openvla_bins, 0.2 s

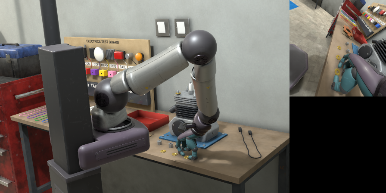R 164 239 1580, 7 96 26, -56 -18 81, 16, tips 17 25 107, 18 67 108, 7 45 65, -10 42 58, -22 41 53. Base. Camera 1451, -7 -96 -26

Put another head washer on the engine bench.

128 128 128 128 128 128 59 128 128 127 127 129 128 128 128 132 128 126 130 128 126 131 128 128 128
